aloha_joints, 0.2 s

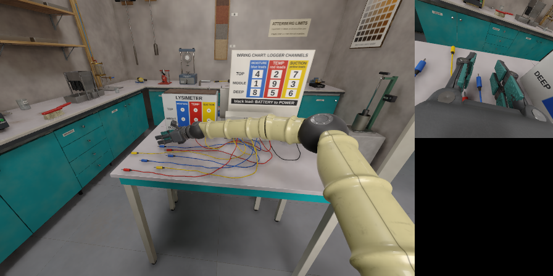R joints 106 9 66 78 2 -14 104, 871 331 915, 22 91 -35, 97 -23 0, 41. Torso joints 442. Base. Camera 141 9 1318, 88 9 -47, 10 -99 0
[1.854, 0.162, 1.153, 1.358, 0.043, -0.248, 1.813, 0.37, 0.442, 0.000, 0.000, 0.000]

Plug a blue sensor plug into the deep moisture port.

[1.847, 0.162, 1.154, 1.357, 0.042, -0.247, 1.808, 0.37, 0.441, 0.000, 0.000, 0.000]
